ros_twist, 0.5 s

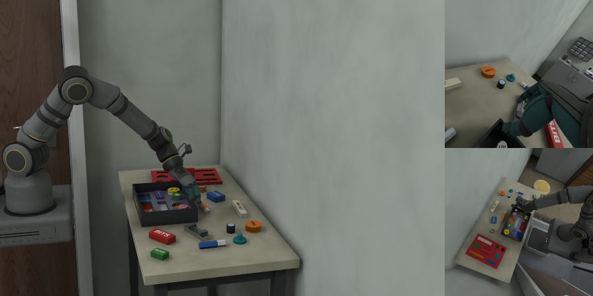R 538 -67 78, 29 6 -96, 23 -97 1, 30, tips 13 10 104, 12 68 105, 5 36 62. Base. Camera 222 -1632 703, 24 93 -28, 97 -24 1

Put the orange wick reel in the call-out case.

twist: {linear: {x: 0.218, y: -0.105, z: -0.022}, angular: {x: 0.08, y: -0.14, z: 0.39}}
gripper: {position: 0.030}
thumb: {thumb_x: 0.000, thumb_y: 0.000, thumb_z: 0.000}
index: {index_x: 0.000, index_y: 0.000, index_z: 0.000}
middle: {middle_x: 0.000, middle_y: 0.000, middle_z: 0.000}
cmd_vel: {linear: {x: 0.000, y: 0.000}, angular: {z: 0.000}}
